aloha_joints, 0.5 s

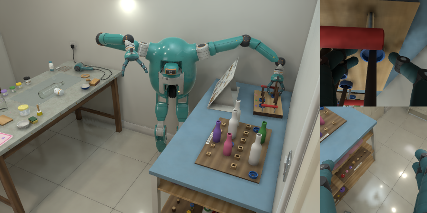R joints 115 88 -74 119 -95 59 -45, 532 -201 348, 72 27 -65, 35 -94 0, 126, tips 0 -75 146, 12 74 147, -12 74 147. L joints 98 124 -138 60 -23 58 4, 181 781 56, 35 -7 -93, 20 98 0, 49, tips 0 33 145, 12 -33 147, -12 -33 147. Torso joints 467. Base. Camera 2072 135 1037, -85 -10 -51, -11 99 -1
[1.719, 2.157, -2.417, 1.049, -0.394, 1.020, 0.076, 0.39, 0.000, 0.033, 0.145, 0.012, -0.033, 0.147, -0.012, -0.033, 0.147, 2.004, 1.540, -1.297, 2.076, -1.659, 1.035, -0.794, 1.00, 0.000, -0.075, 0.146, 0.012, 0.074, 0.147, -0.012, 0.074, 0.147, 0.467, 0.000, 0.000, 0.000]

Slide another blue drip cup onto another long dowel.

[1.669, 2.183, -2.313, 1.061, -0.447, 1.053, 0.115, 0.43, 0.000, 0.036, 0.145, 0.012, -0.035, 0.147, -0.012, -0.036, 0.147, 2.004, 1.541, -1.297, 2.076, -1.659, 1.035, -0.794, 1.00, 0.000, -0.075, 0.146, 0.012, 0.074, 0.147, -0.012, 0.074, 0.147, 0.467, 0.000, 0.000, 0.000]
